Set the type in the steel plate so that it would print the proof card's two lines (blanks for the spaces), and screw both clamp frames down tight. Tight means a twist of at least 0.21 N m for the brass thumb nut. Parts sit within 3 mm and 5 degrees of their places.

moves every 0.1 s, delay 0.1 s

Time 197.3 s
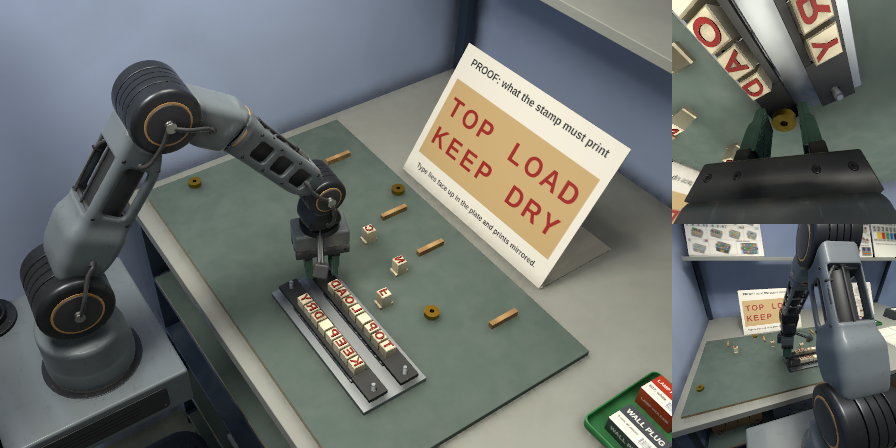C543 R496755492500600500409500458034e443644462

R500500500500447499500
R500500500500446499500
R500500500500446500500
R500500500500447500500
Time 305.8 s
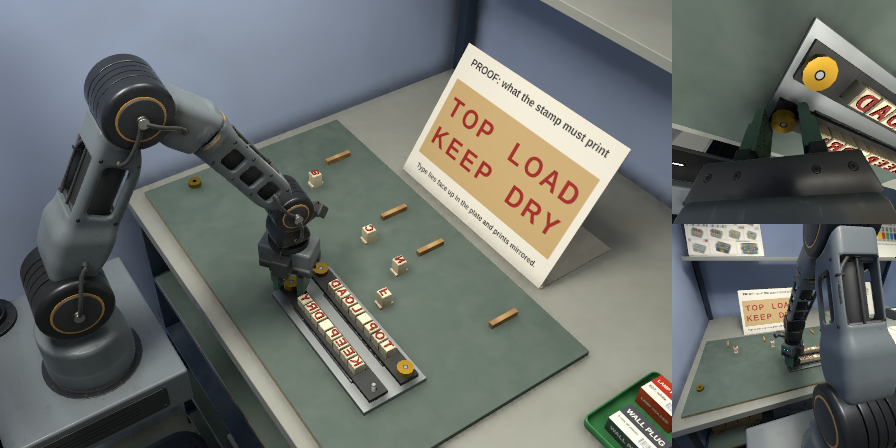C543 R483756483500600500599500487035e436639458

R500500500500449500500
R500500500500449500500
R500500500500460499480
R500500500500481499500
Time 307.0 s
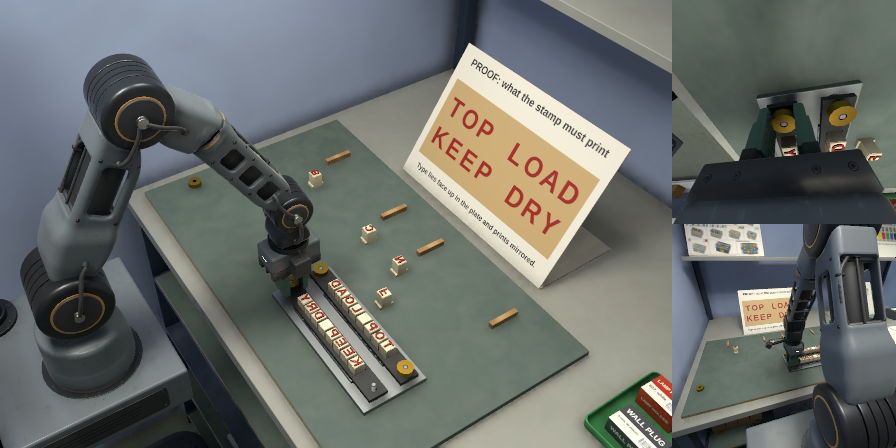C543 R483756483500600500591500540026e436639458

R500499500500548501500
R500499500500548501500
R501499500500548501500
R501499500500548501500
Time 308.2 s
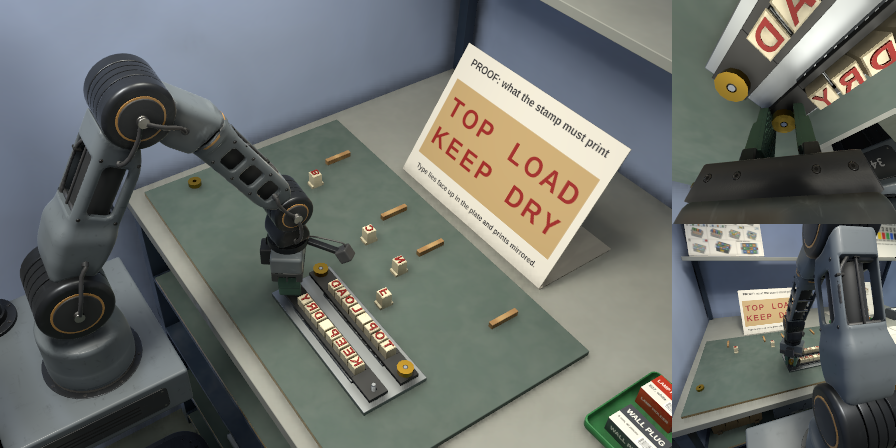C543 R483756484500600500479500402026e436639458

R501499499500527500500
R501499499500521500500
R501499499501517500500
R501499499501514500500
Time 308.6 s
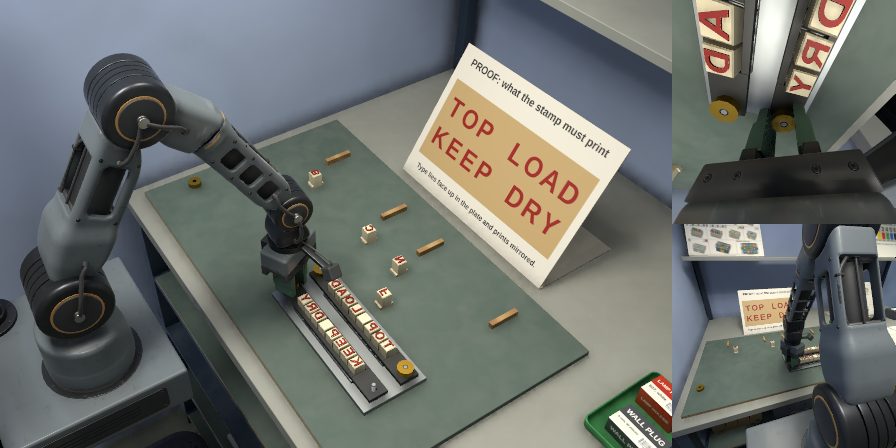C543 R483756484500600500443500417026e436639458

R501499499500511500500
R501499499500509500500
R501499499500509500500
R501499499500508500500
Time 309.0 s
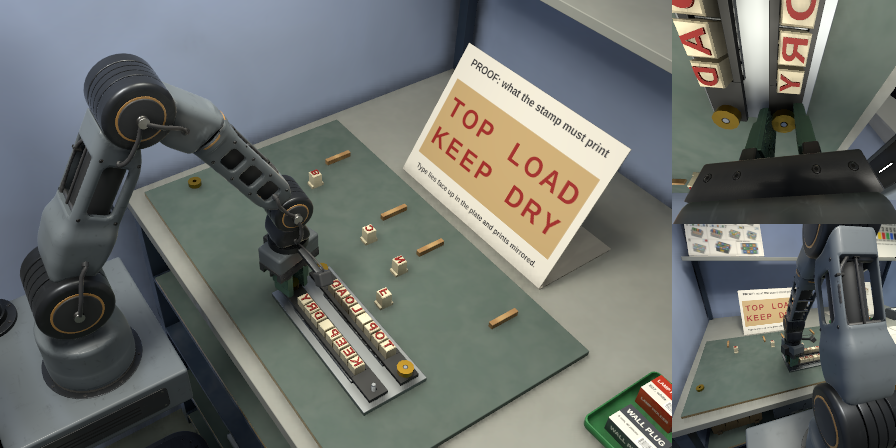C543 R483756484500600500431500427026e436639458

R501499499500506500500
R501499499500505500500
R501499499500505500500
hold
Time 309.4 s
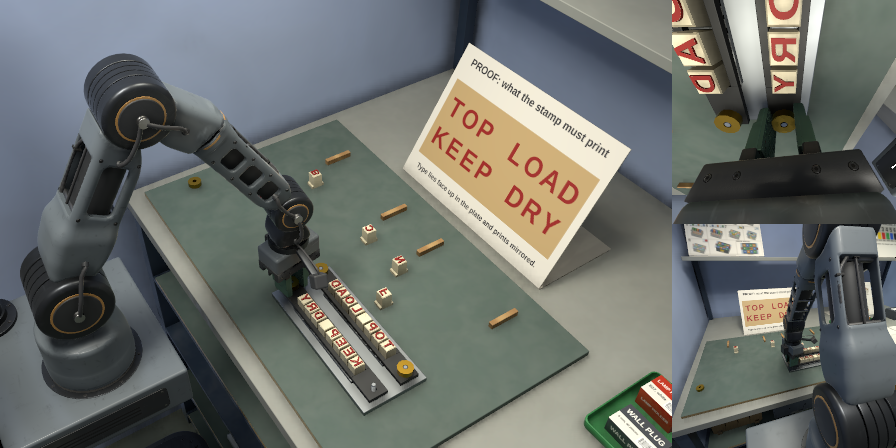C543 R483756484500600500426500433026e436639458

hold
R501499499500501500511
hold
hold
hold
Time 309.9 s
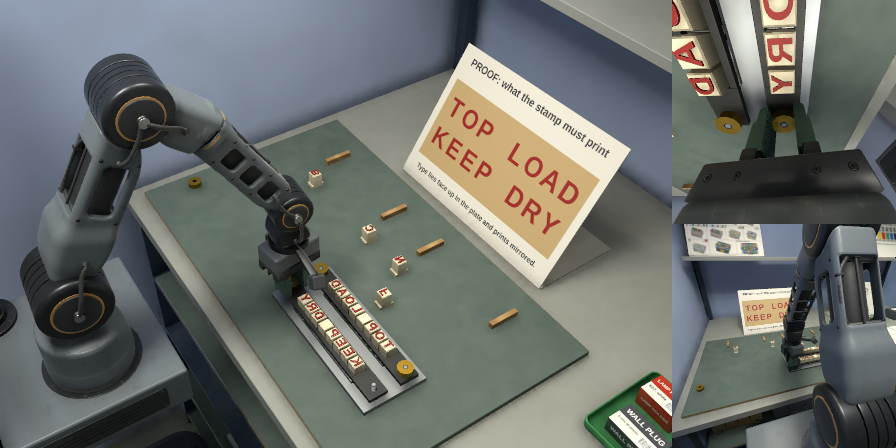C543 R483756484500600500425500434028e436639458

hold
hold
hold
R499497500
R498492502500499500500
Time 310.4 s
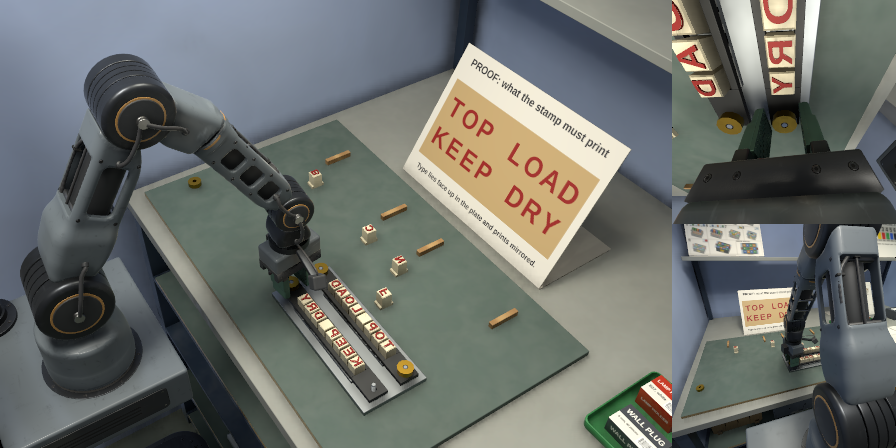C543 R483756483500600500424500435037e436639458

R493488509500496500500
R487487518500491500500
R477491533500484500500
R468496546500479500500
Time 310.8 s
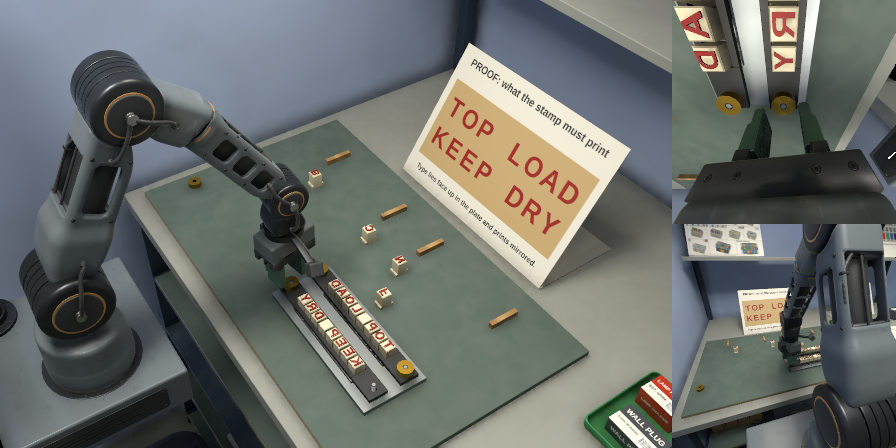C543 R479751489500600500432500427037e430637459

R463499553500476500500
R460500556500474501500
R460500557501473501500
R460501557501473500500
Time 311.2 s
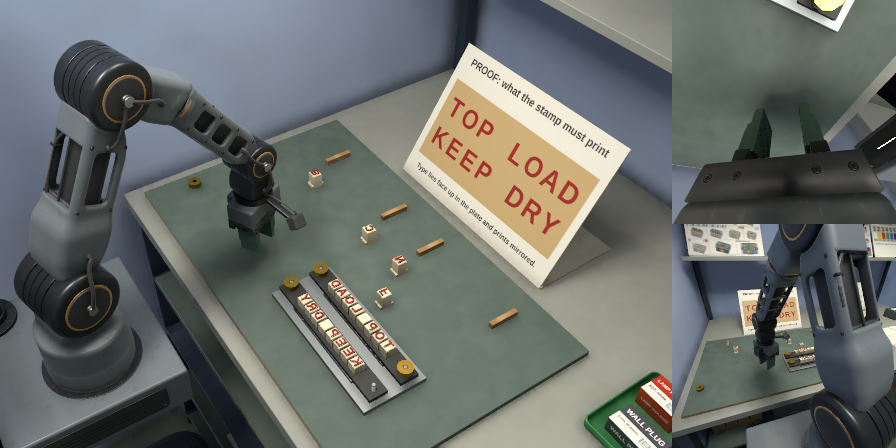C543 R462750513500600499463500407037e425639469

R460500557500473500500
R460500557500473501500
R460501557501473501500
R461502556501474501500
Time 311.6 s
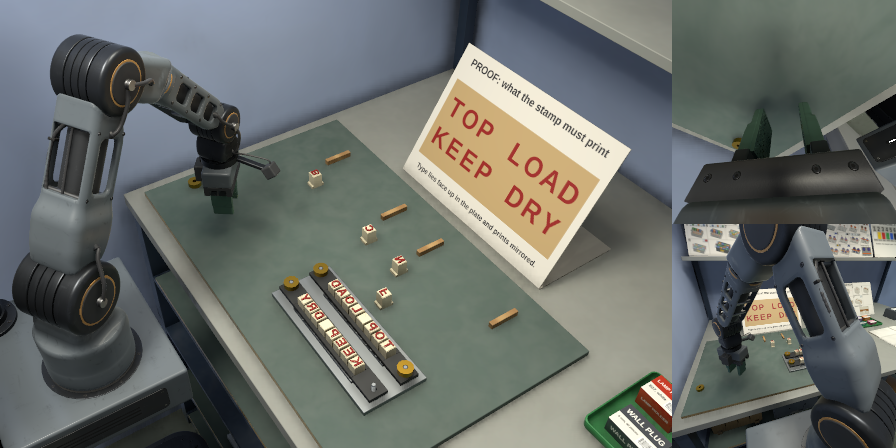C543 R445750539501600499504499400037e419644482

R464503551501476501500
R470505544501480500500
R480504529501487500500
R490503515500493501500
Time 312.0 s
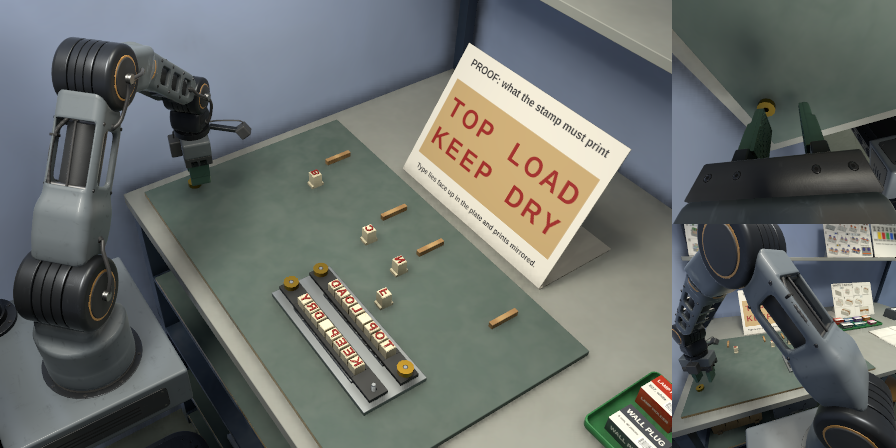C543 R430752559501600500536500407037e415651493

R497501506
hold
hold
hold
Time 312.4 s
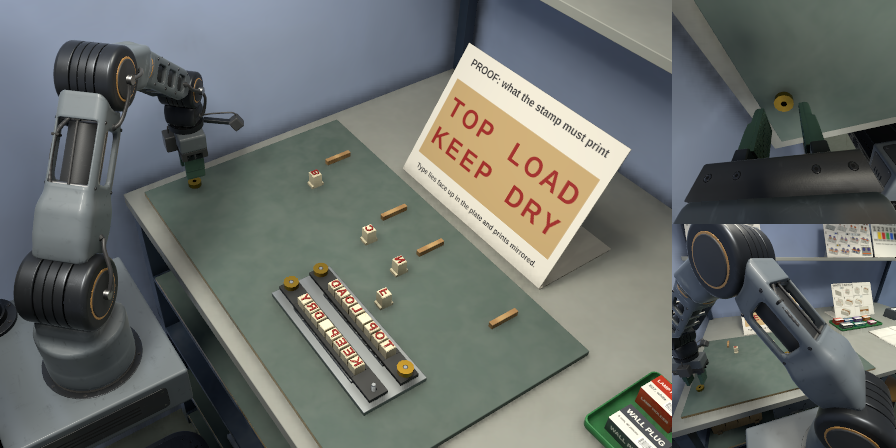C543 R429752562500600500540500408037e415652494

R500501500500499500500
R500503501500498500500
R500509501501497499500
R500514501501497499500
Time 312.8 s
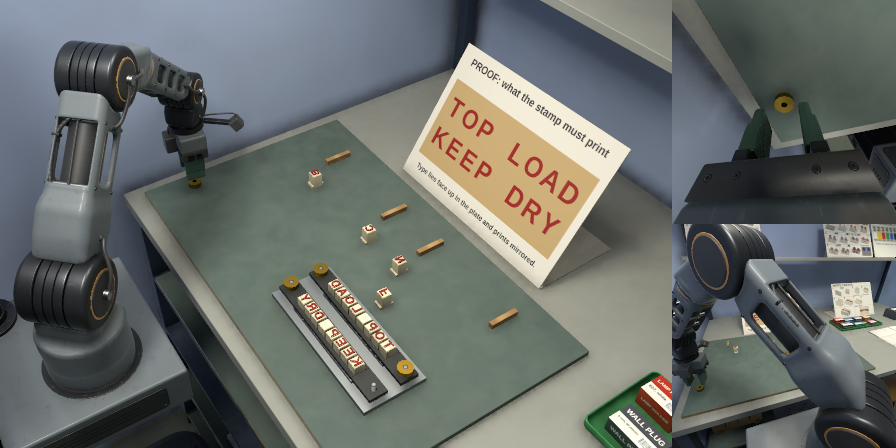C543 R429754562500600500542500409037e415653495

R499517501500498500500
R499517501
R500513500
R500508499
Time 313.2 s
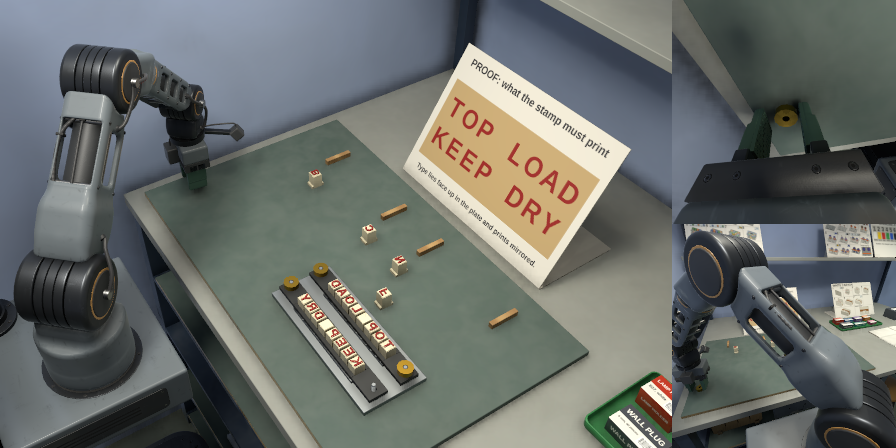C543 R428761562500600500544500410037e415656498

R500504500
hold
hold
R500500499500500500464
hold
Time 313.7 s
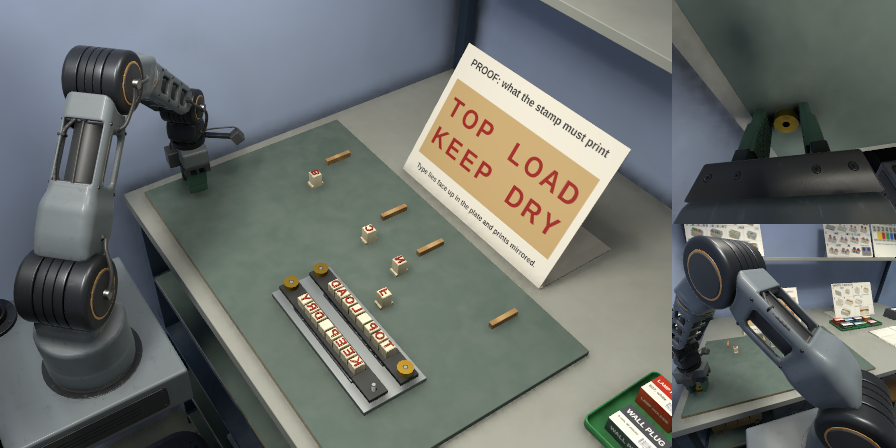C543 R428762562500600500544500410037e415657498

hold
hold
hold
hold
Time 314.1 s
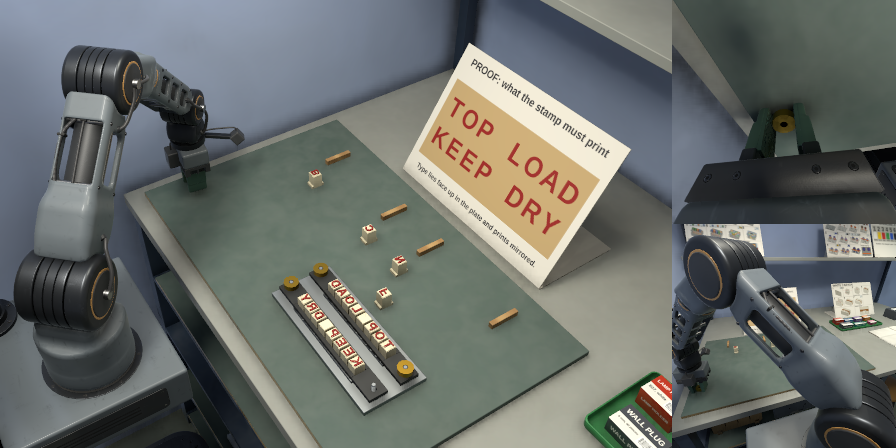C543 R428763562500600500544500410026e415657498

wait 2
R501495500
R502488498500499500500
R507477490500495500500
R514469479500489500500
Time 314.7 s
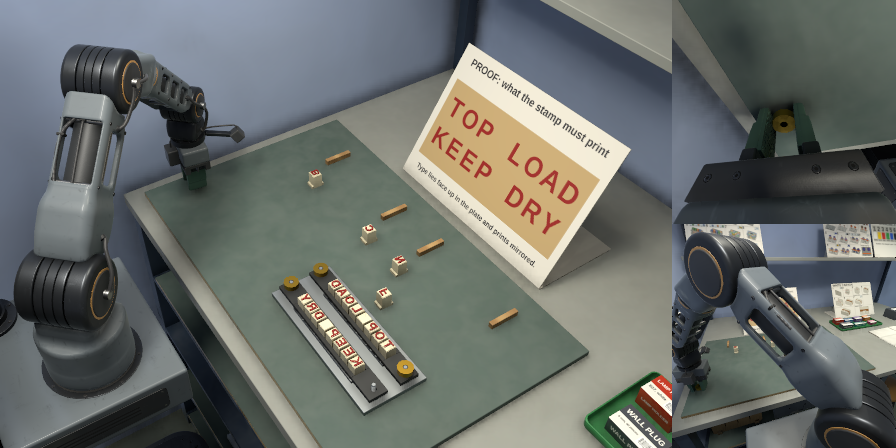C543 R429759561500600500545500411026e415653495

R523474465500483500500
R530485455500478500500
R534494449499474500500
R536498447499473500500
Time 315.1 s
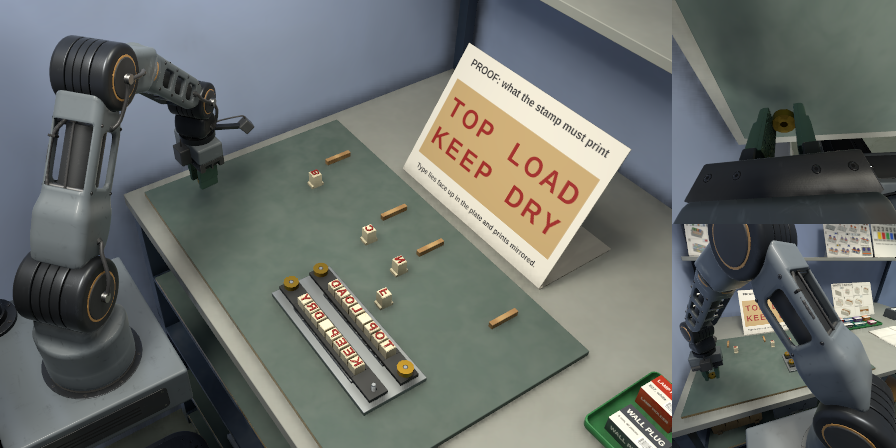C543 R440749545500600501569501427026e419643481

R537500446500473499500
R537501446500472499500
R536501446500472499500
R537500447500473499500
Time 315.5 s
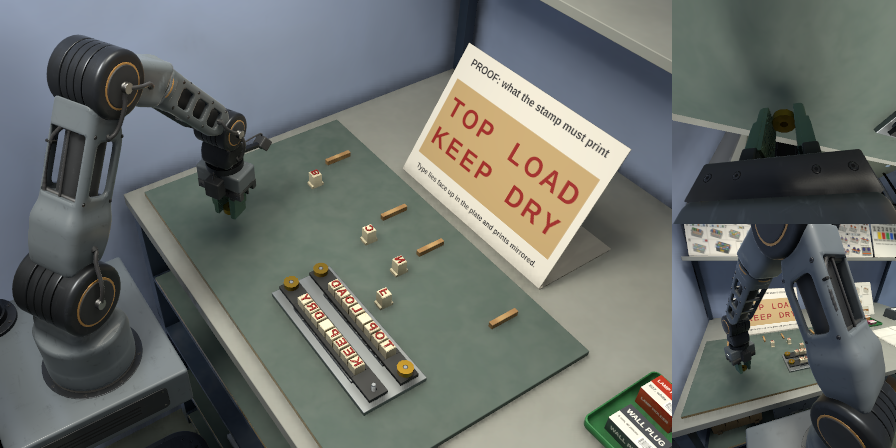C543 R456749521500600501592501462026e424638468

R537500447499473499500
R537501446499472499500
R537500446499472499500
R537500446499472500500
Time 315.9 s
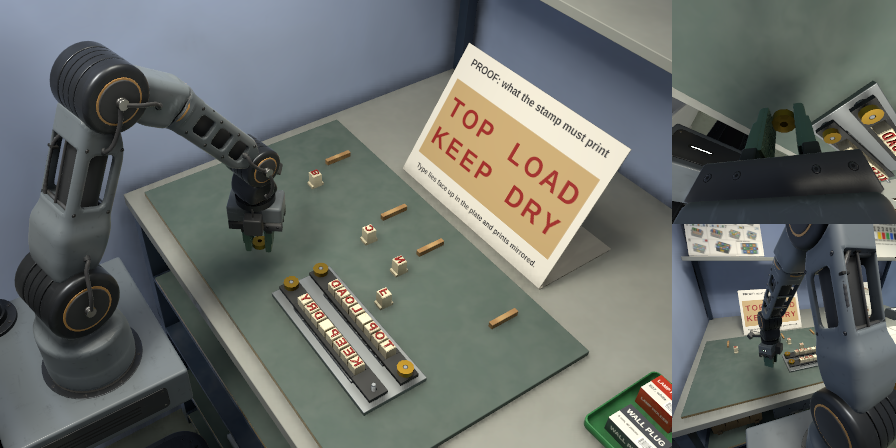C543 R472749497500600501600500503026e428636459

R537500447500472500500
R537501447500473499500
R538500446499473499500
R538500447499472499500
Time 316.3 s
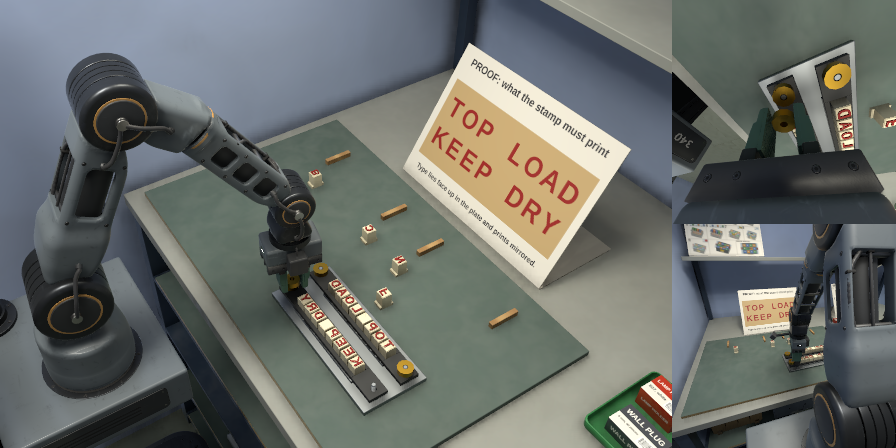C543 R488749473499600501590500544026e435637451

R538500447500472499500
R537500446500473499500
R538500446499473499500
R537500448499473499500
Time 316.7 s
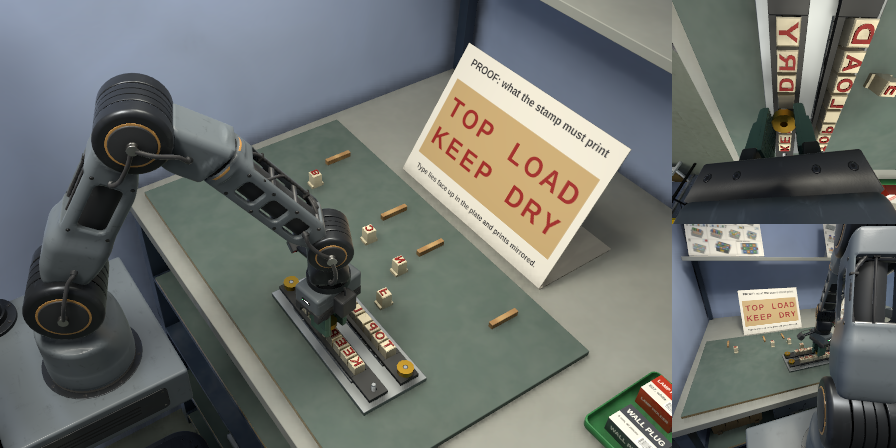C543 R504749449499600501564500577026e443641442

R533500453500476499500
R528500461500480499500
R518501475499487500500
R509501487499493500500
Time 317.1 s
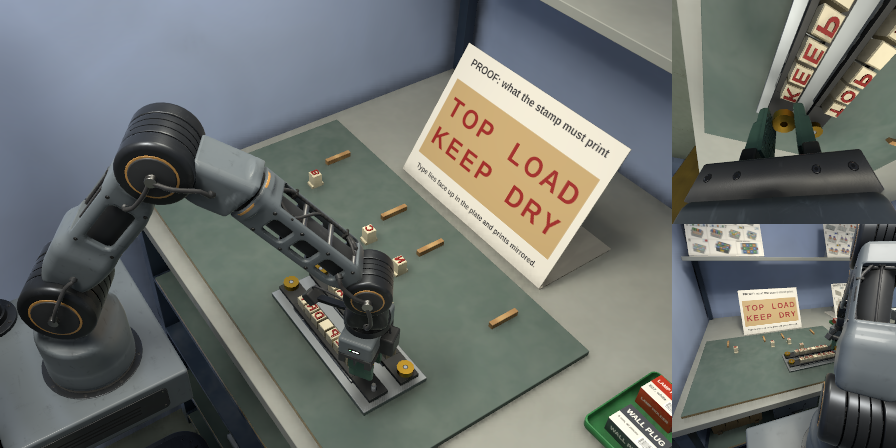C543 R516749430500600501536499593026e451646436

R504500495
hold
hold
hold
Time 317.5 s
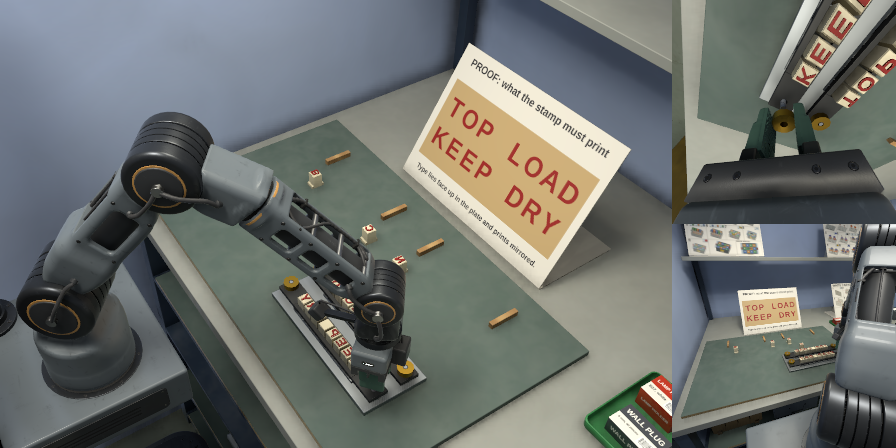C543 R518749428499600500532500595026e451646435

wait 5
R499501500
R499503500
R499506500
R499509500
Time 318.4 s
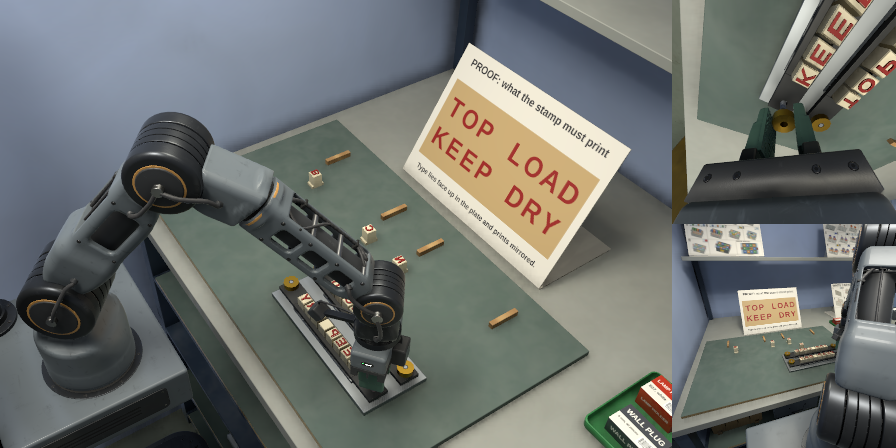C543 R518750428500600500532500595026e452647435

R499509500
R500508500
R500506500
R500504500
